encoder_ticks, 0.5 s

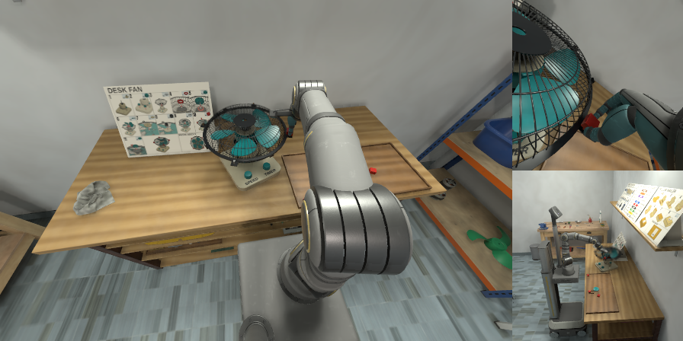R joints 57 -12 46 109 6 42 5, 473 -45 212, 1 0 -100, 95 -30 1, 9, tips 14 24 104, 13 54 105, 5 38 53. Torso joints 492. Base. Head -9 53. Camera 13 148 607, 60 -9 -79, -15 -99 0
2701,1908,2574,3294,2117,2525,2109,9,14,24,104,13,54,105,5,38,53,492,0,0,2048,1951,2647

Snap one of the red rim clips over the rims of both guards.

2701,1914,2580,3314,2109,2500,2117,0,17,49,94,17,30,95,5,38,53,492,0,0,2048,1951,2647
